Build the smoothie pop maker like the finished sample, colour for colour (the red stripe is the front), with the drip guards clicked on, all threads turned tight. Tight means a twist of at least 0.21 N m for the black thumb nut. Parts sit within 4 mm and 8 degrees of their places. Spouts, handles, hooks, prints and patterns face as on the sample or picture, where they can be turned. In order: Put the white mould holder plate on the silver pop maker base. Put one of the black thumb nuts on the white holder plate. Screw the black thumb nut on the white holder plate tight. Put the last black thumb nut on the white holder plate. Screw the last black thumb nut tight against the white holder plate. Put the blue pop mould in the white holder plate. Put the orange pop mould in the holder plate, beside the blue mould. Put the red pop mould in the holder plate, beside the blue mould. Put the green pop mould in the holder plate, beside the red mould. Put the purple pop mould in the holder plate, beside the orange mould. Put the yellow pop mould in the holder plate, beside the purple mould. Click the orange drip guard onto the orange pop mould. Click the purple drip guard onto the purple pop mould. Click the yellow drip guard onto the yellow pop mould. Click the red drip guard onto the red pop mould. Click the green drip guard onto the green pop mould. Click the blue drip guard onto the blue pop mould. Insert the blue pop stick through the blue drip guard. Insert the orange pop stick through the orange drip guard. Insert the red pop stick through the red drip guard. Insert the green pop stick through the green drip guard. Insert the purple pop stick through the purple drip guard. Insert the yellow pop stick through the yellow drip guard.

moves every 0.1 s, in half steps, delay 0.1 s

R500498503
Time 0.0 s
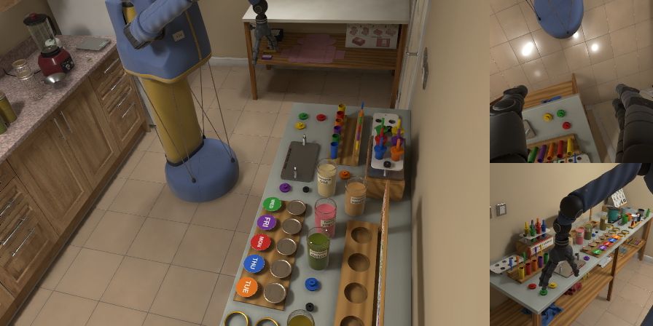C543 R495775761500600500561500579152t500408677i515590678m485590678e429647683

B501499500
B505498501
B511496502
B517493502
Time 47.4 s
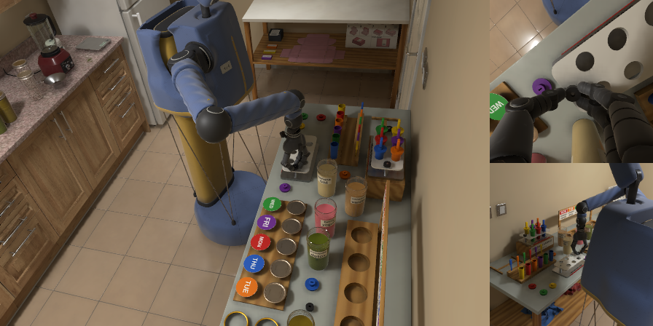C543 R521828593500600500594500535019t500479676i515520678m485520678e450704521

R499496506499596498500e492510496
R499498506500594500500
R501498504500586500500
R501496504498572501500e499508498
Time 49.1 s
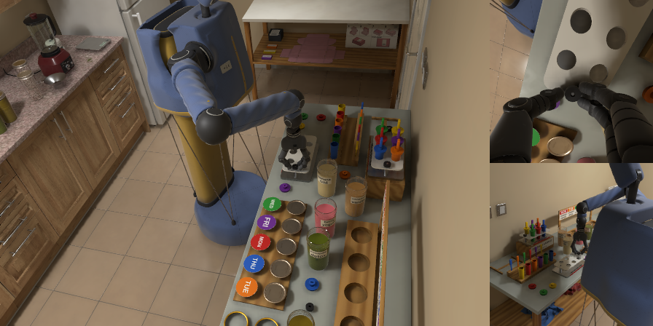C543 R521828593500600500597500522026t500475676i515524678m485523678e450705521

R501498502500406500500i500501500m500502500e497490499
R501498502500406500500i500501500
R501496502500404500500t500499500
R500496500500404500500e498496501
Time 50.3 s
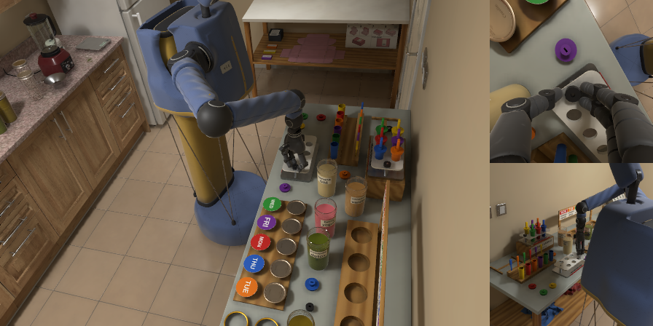C543 R522828593500600500429500571030t500473677i515525678m485526678e453699523

R501498504500400500500e497488499
R499498506502400499500
R501496504502400499500e496490501
R498496504500400500500
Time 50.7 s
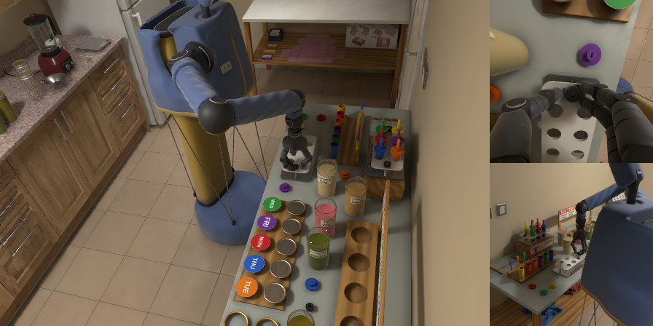C543 R522828593500600500400500496030t500473677i515525678m485526678e453696524

R499496506500400500500
R499498506500400500500e502492503
R498498504500400500500
R498498504500400500500e498488501
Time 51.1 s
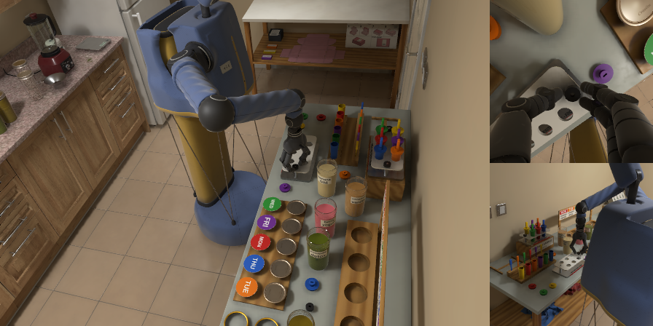C543 R522828593500600500429500430030t500473677i515525678m485526678e455694525

R498498504500400500500
R498496504500400500500
R498496504500400500500e494490499
R497498502502400499500
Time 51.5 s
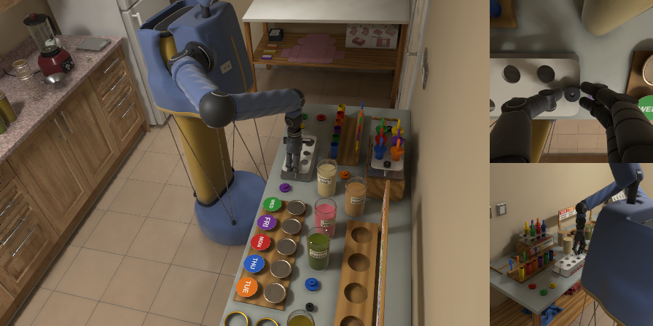C543 R521828594500600500495500400030t500473677i515525678m485526678e455691526

R497498502501402502500e498490501
R497496502500414500500
R499496503500428500500
R498498501500456500500
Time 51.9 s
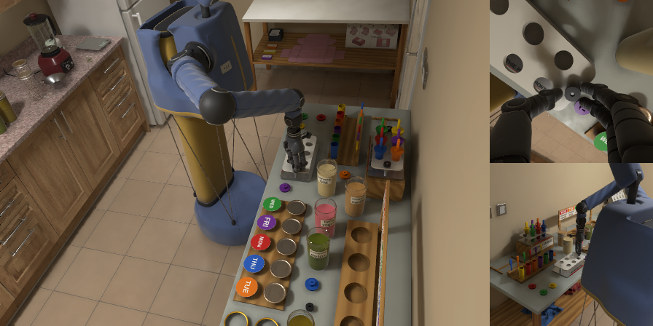C543 R521828594500600500550500413030t500473677i515525678m485526678e455689526

hold
R499498503
hold
hold
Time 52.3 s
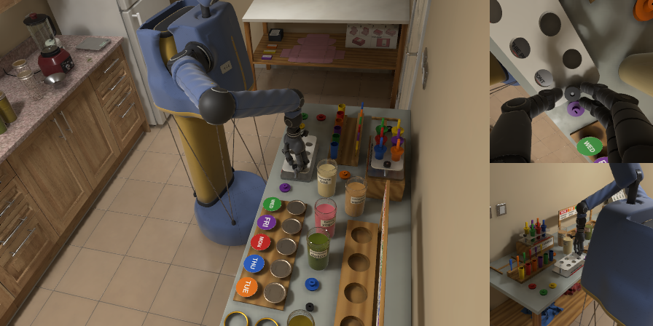C543 R521828593500600500561500420030t500473677i515525678m485526678e455689526

hold
Rt500507500i500492500m500492500
R499496503500506500500t500512500i500488500m500488500
R501496504500534500500t500509500i500492500m500492500e496502498
R501498504500562500500t500502499i500499499m500499499
R502500503500584500500t500506496i500496497m500497497
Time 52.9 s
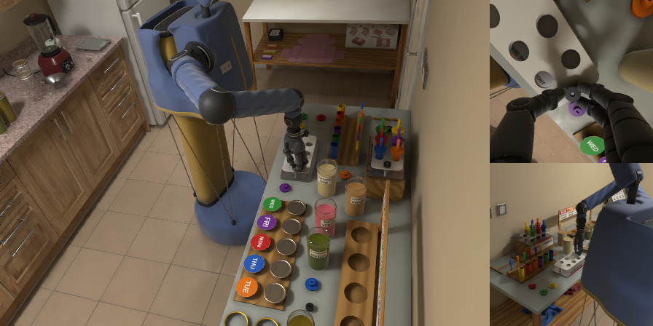C543 R521828594500600500541500409020t500478678i515521679m485521679e455689526

R501500502498596501500t500510495i500492496m500493496e496514493
R501498502498598501500
R502496503498600501500t500512496i500491497m500492498e493510493
R501496502499600498500
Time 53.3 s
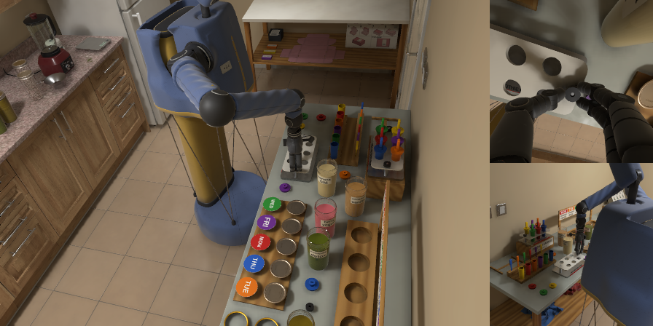C543 R522828594499600500471500404019t500478676i515520678m485520677e455692525

R501496502497600499500
R501496502498600501500e497512495
R500496500500600500500
R500496500499600498500e488512493
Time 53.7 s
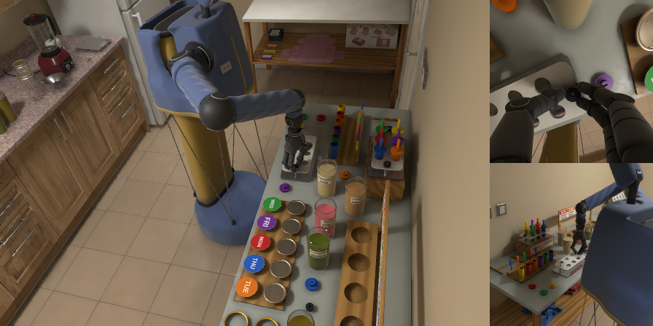C543 R522828593500600500414500448019t500478676i515520678m485520678e454695524

R500498500497600499500
R500496500498600501500
R500496500500602500500e487514492
R497498499500600500500
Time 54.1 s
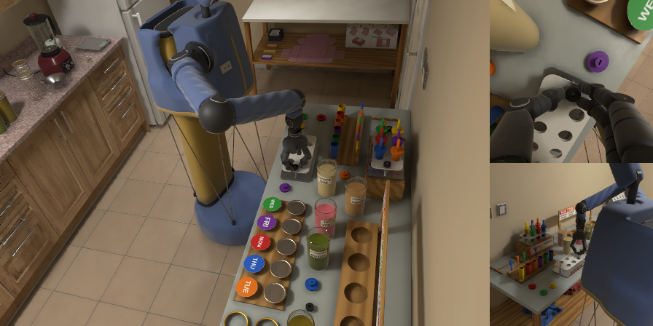C543 R522828593500600500402500520019t500478676i515520678m485520678e453697523

R497496499498600501500e492510496
R498496501498600501500
R497498502498600501500e495512496
R497498502497600499500
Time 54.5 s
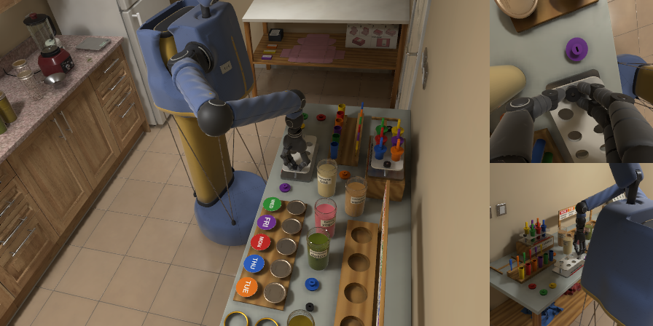C543 R522828592500600500440500580019t500478676i515520678m485520678e452699523

R497496502497600499500e490514492
R497496502500598500500e489512495
R497498502500596500500
R498498504500594500500
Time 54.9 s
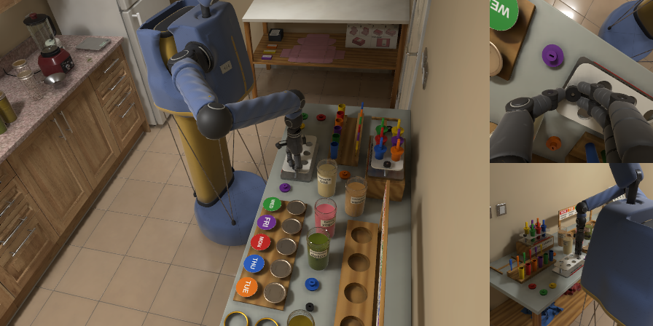C543 R521828592500600500508500600019t500479676i515520678m485520678e451702522

R498498504500596500500e493510497
R498496504498596501500
R498496504498596501500
R498498504500596500500e493514497
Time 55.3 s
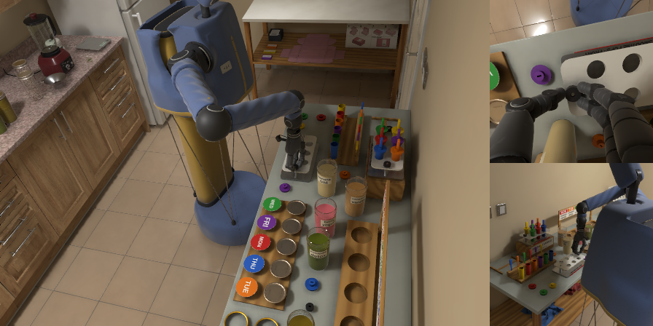C543 R521828593500600500564500577019t500478676i515520678m485520678e451704521

R498498504500596500500
R499496506500594500500
R499498506498596501500e499512498
R499498506498594501500
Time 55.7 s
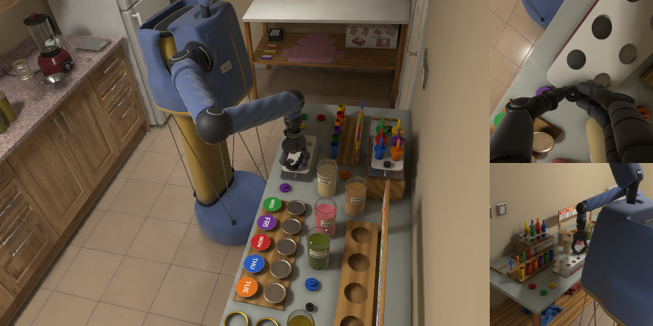C543 R521828593500600500599500517019t500478676i515520678m485520678e450706521

R501496504498584501500
R501498504499570498500e493508497
R499498503499544498500
R499496503
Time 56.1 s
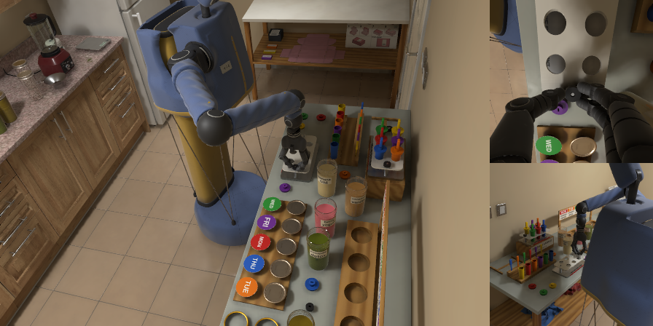C543 R521828593500600500591500459019t500478676i515520678m485520678e450707521

hold
hold
Rt500506498i500495499m500495499
R499496503500494500500t500501500i500499500m500499500
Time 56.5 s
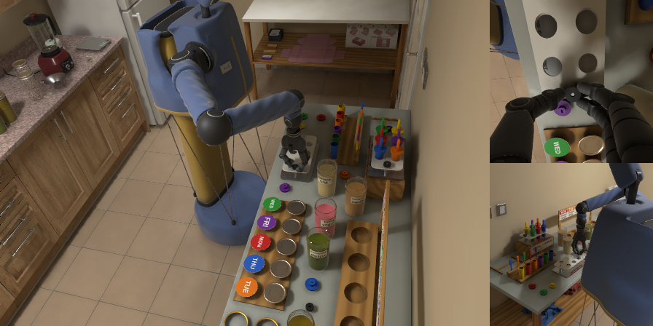C543 R521828593500600500591500458019t500478676i515520678m485520678e451707521

R499496503500466500500t500499500i500501500m500501500
R498496501500438500500t500497500i500503500m500503500
R498498501500418500500t500497500i500504500m500504500e494494499
R498498501500408500500t500497500m500504500
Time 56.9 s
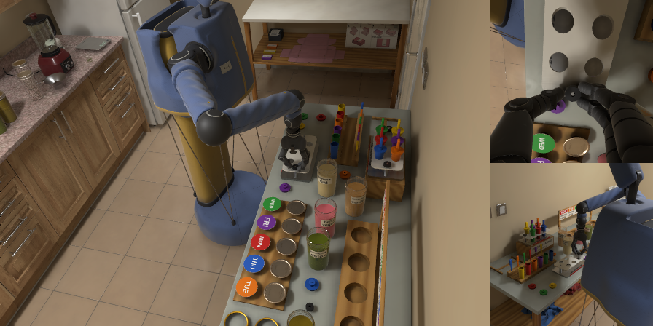C543 R521828593500600500600500505026t500475677i515523679m485523678e450706521

R500496500500404500500m500503500e494492499
R500498500501404502500i500502500
R501498502501404502500e501492502
R499498503500404500500
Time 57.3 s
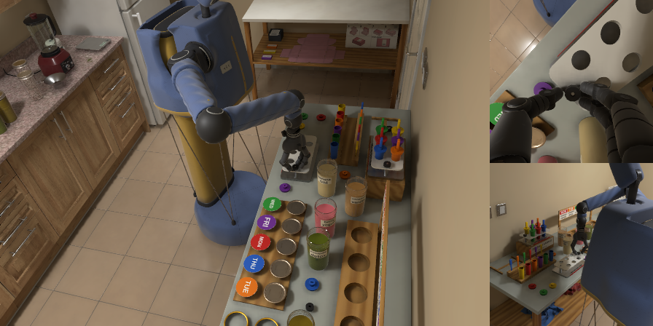C543 R521828593499600500573500569030t500473677i515526679m485526678e451704521

R501496502500406500500
R500496500500404500500e498492501
R501498502500404500500
R501496502500404500500e497492499
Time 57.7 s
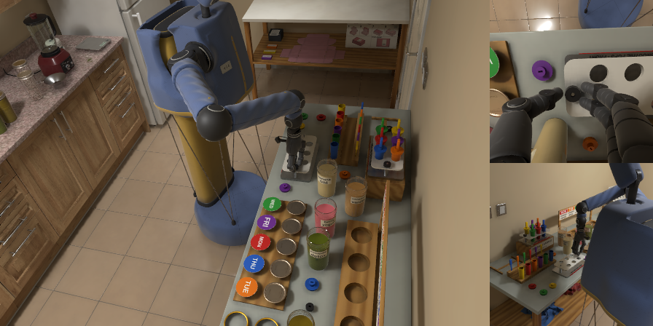C543 R521828592500600500511500599030t500473677i515526679m485526678e451702522

R501498502500404500500
R502498503502404499500e499494503
R501498504502406499500
R502496503500404500500e501492502
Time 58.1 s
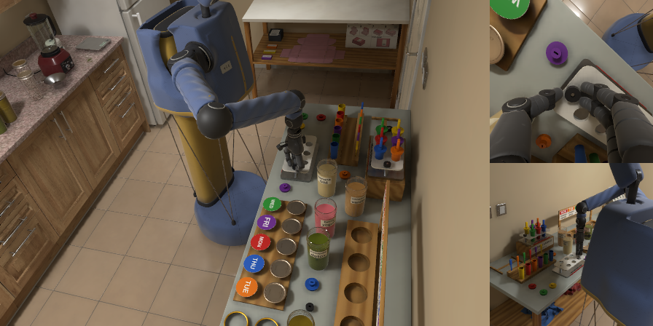C543 R521828592500600500444500583030t500473677i515526679m485526678e452700522

R502496503500402500500
R501498504500400500500e502490503
R501498504500400500500
R501496504500400500500e501492502
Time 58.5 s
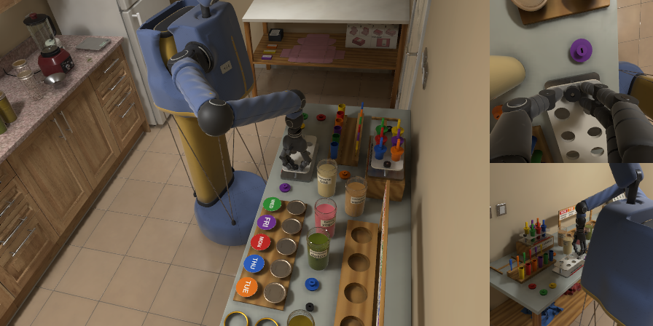C543 R522828593499600500406500533030t500473677i515526679m485526678e453698523

R501496504502402499500e499492503
R499498506502400499500
R498498504500400500500e497490499
R498496504500400500500
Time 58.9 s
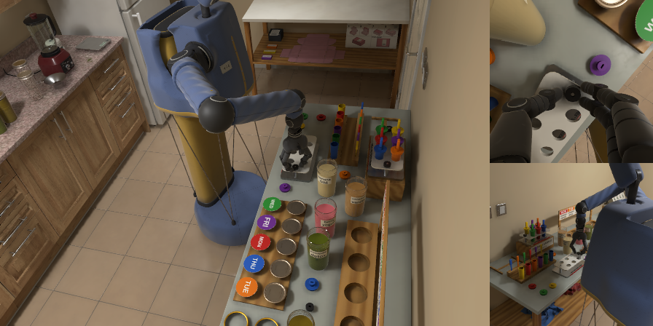C543 R522828593500600500412500453030t500473677i515526679m485526678e454695524

R499496506500400500500e502490503
R499498506500400500500
R498498504500400500500e498490501
R497498502502400499500
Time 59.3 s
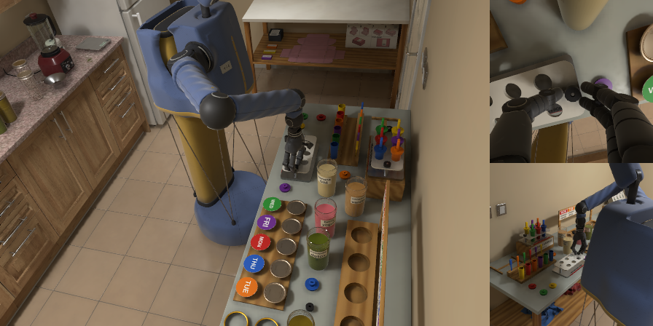C543 R522828594500600500457499409030t500473677i515526679m485526678e455693525

R497496502502400499500e493490500
R495498503500402500500
R498496504500404500500
R499498503500414500500e498494501
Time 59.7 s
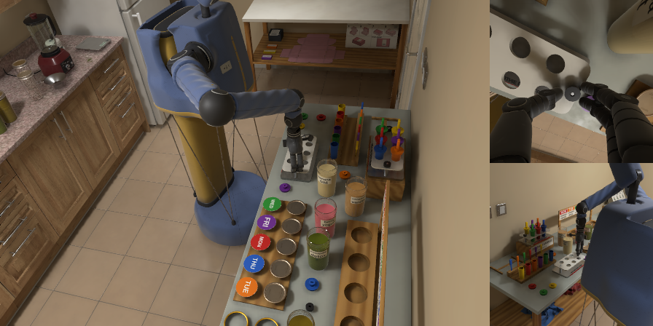C543 R521828594500600500528500404030t500473677i515526679m485526678e455690526

R498496501500426500500
R498496501500450500500
hold
R499498503
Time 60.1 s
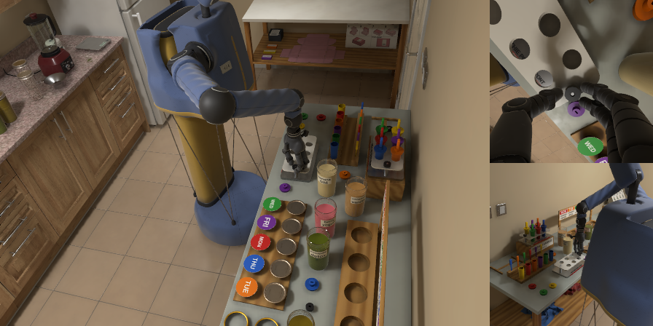C543 R521828593500600500561500421030t500473677i515526679m485526678e455689526

hold
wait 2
Rt500507500i500493500m500493500
R499498503500506500500i500494500m500494500
R499498503500534500500t500504499i500496499m500496499
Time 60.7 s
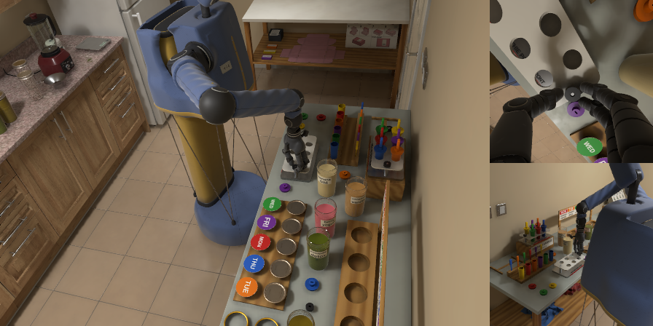C543 R521828594500600500558500418021t500478677i515522679m485521679e455689526

R499498503500562500500t500507497i500494498m500495498e496508498
R501498502498584501500t500511495i500491496m500492496
R502496503498594501500i500492497m500492497
R502496503500598500500t500512496i500491497m500492497e494518495
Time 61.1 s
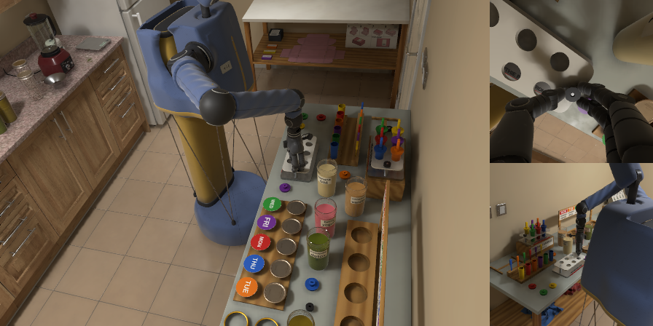C543 R521828594499600500499500400019t500479676i515520678m485520677e456691526

R501496502499600498500t500511496m500492498
R501496502497600499500e493512493
R501496502498600501500
R501496502500600500500e492512496
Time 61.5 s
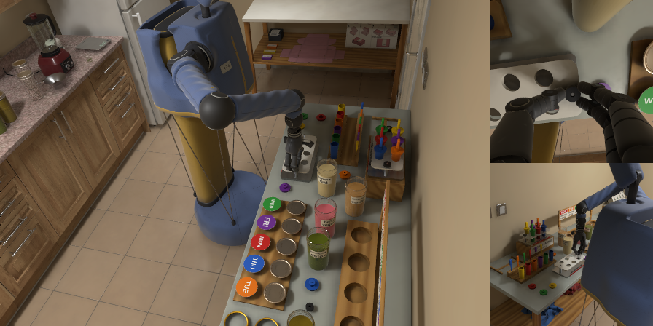C543 R522828594499600500439500421019t500479676i515520678m485520678e455694525

R500496500499600498500
R500496500497600499500
R500498500498600501500e493514493
R500496500500600500500
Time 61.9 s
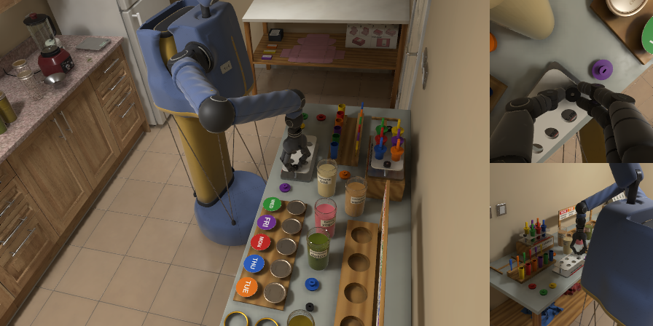C543 R522828593500600500402500482019t500479676i515520678m485520678e454696524

R498496501500602500500e488512493
R497498499498600501500
R498496501498600501500
R498496501498600501500e491512494
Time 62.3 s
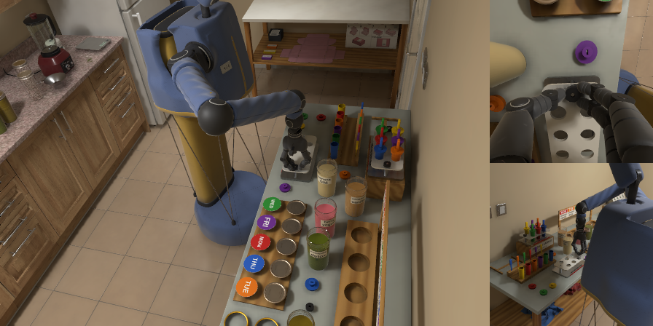C543 R522828593500600500420500560019t500479676i515520678m485520678e453699523

R498498501499600498500
R497496502497598499500e491510494
R497496502498596501500
R497498502500596500500e493510497
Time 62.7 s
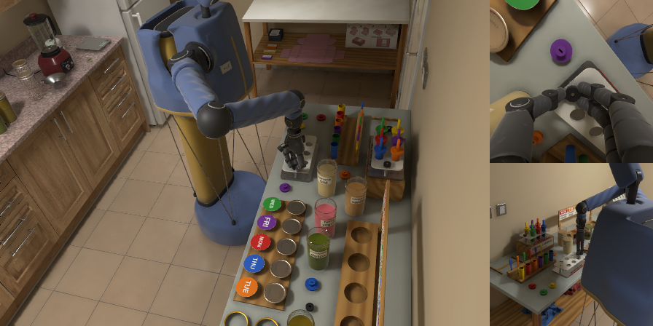C543 R521828592500600500471500596019t500479676i515520678m485520678e452701522

R497496502500596500500
R497496502500596500500
R498498504500596500500e492514496
R498496504498596501500
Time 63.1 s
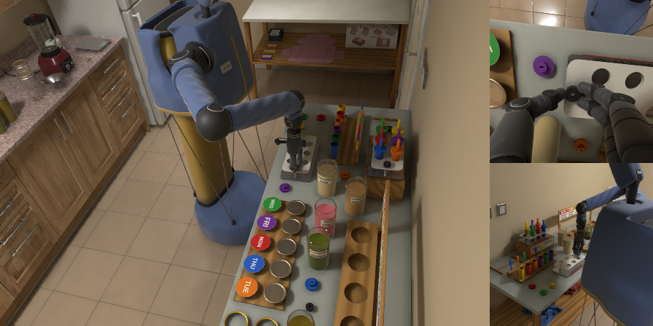C543 R521828592500600500540500592019t500479676i515520678m485520678e451703521

R498496504498596501500
R498498504498596501500e495512496
R498498504500596500500
R499496506500596500500e493510497
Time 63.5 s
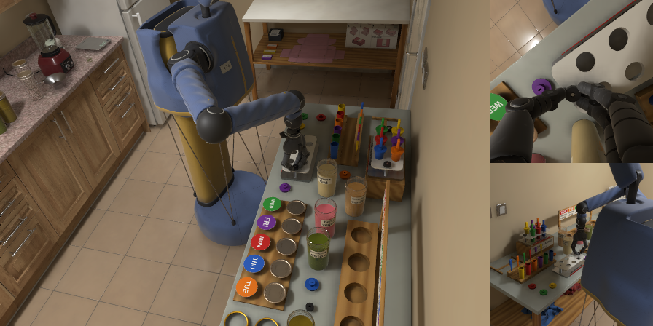C543 R521828593500600500590500544019t500479676i515520678m485520678e450705521

R499496506500596500500
R499498506498594501500e499512498
R501498504498586501500
R501496504497572499500e495506496
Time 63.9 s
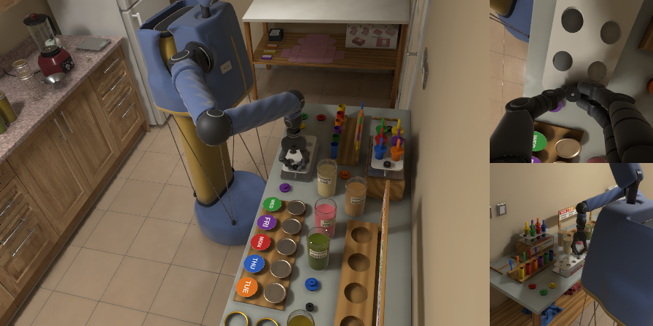C543 R521828593499600500598501478019t500479676i515520678m485520678e451707521

R499496503499546498500
hold
R499496503500504500500
hold
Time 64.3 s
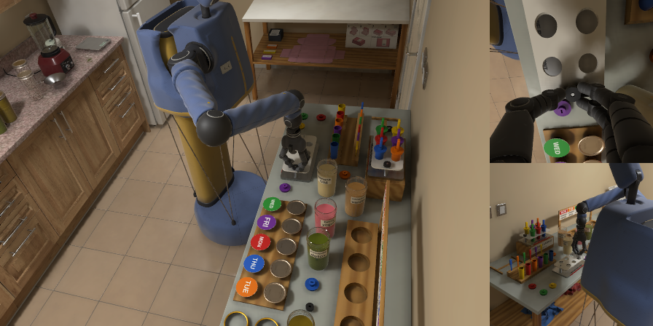C543 R521828593500600500591500458019t500479676i515520678m485520678e450707521

hold
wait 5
R498496504500498500500t500507498i500495499m500495499
R499496503500492500500t500501500i500499500m500499500
R499496503500468500500t500499500i500501500m500501500
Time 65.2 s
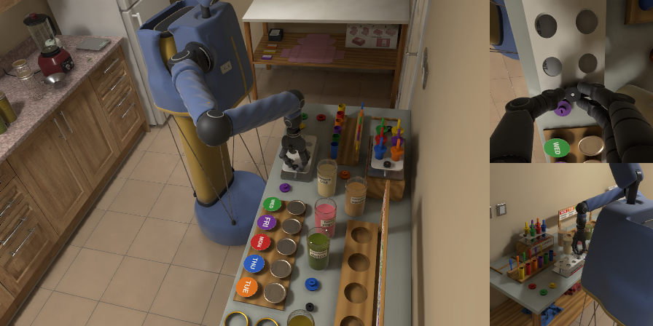C543 R521828593500600500591500460019t500479676i515520678m485520678e450707521

R498496501500438500500t500497500i500502500m500502500e494494499
R498496501500418500500t500497500i500503500m500504500
R498496501500408500500e494492499
R498498501500406500500
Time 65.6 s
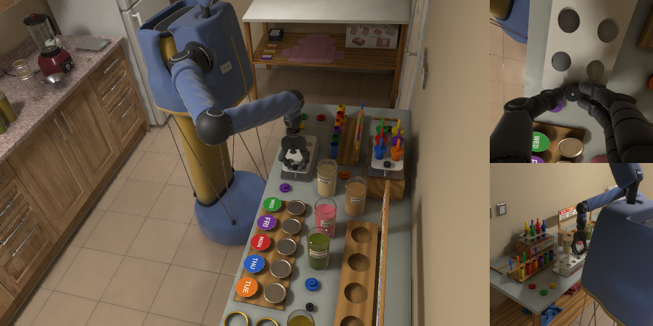C543 R521828593500600500600500505025t500475677i515523678m485523678e450706521

R500498500500404500500i500502500m500502500e498492501
R500498500500404500500t500499500
R501496502500404500500
R499498503500404500500t500499500e498494501
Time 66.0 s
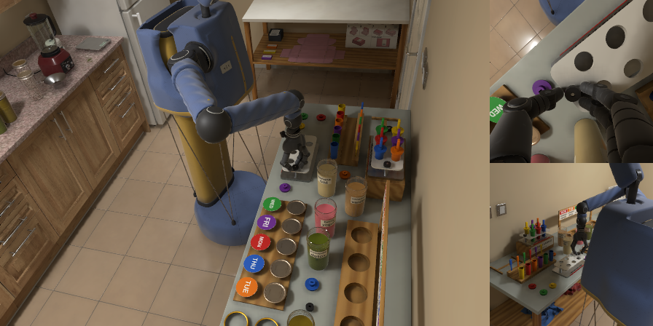C543 R521828593500600500573500569029t500474677i515525678m485525678e450704521

R501498502500404500500t500499500
R501496502500404500500
R501496502500406500500e498490501
R501498502500406500500
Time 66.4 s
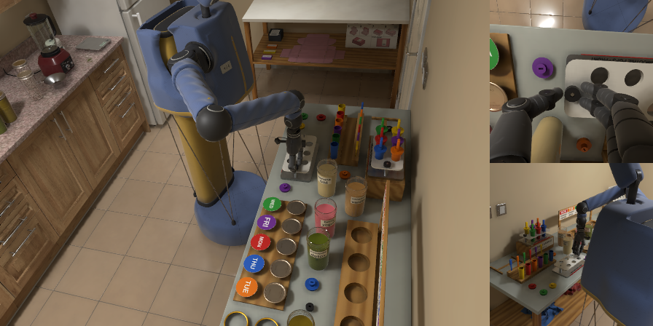C543 R521828593500600500502500600030t500473677i515525678m485526678e451702522

R501498502500404500500
R502498503500402500500e501492502
R502496503500400500500
R501496504500400500500
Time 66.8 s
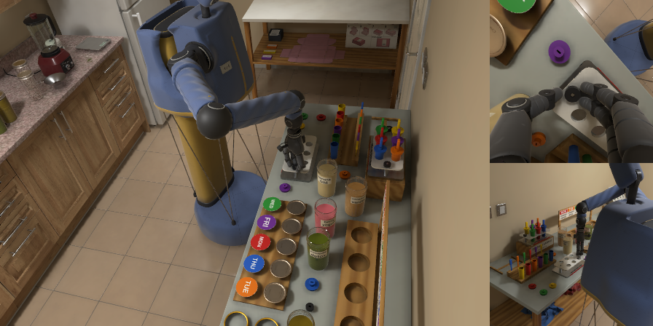C543 R521828593500600500443500582030t500473677i515525678m485526678e452699523

R501498504500400500500e501492502
R501498504500400500500
R501496504500400500500e501490502
R499496506502400499500
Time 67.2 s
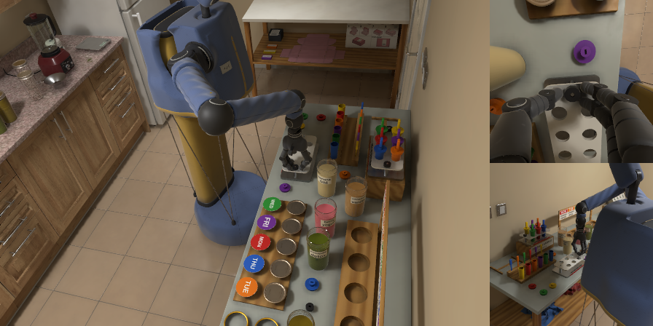C543 R522828593499600500401499514030t500473677i515525678m485526678e454697524

R499498506502400499500e499490503
R498498504500400500500
R501496504500400500500
R499498506500400500500e497490499
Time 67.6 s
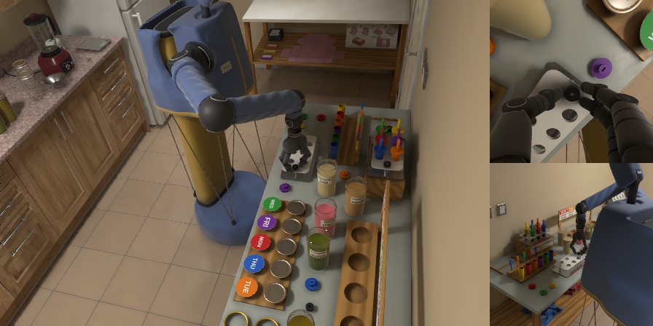C543 R522828593500600500417500444030t500473677i515525678m485526678e454695524

R498498504500400500500
R498496504500400500500
R498496504502400499500e496492501
R497498502502400499500
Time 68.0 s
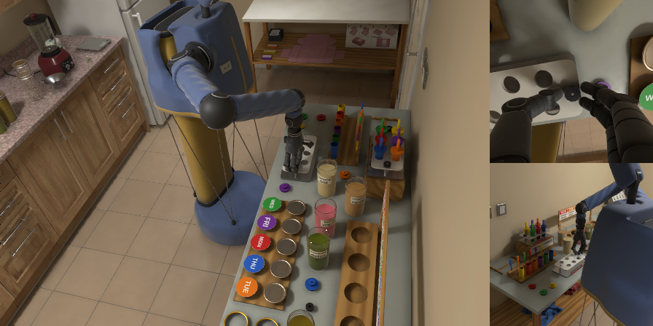C543 R522828594500600500468500405030t500473677i515525678m485526678e455692525

R497498502500400500500
R497498502500402500500e499492503
R498496504500414500500
R497496502500428500500
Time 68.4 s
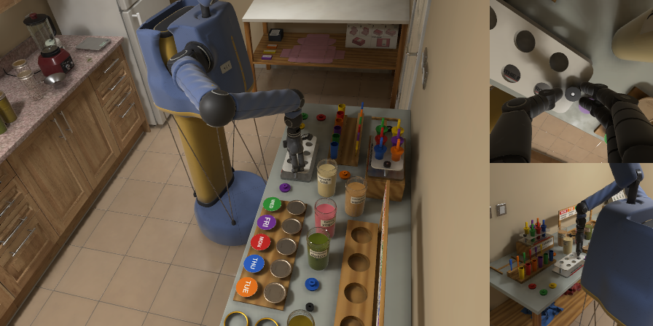C543 R521828594500600500545500411030t500473677i515525678m485526678e456690526

R498498501500456500500
hold
hold
hold
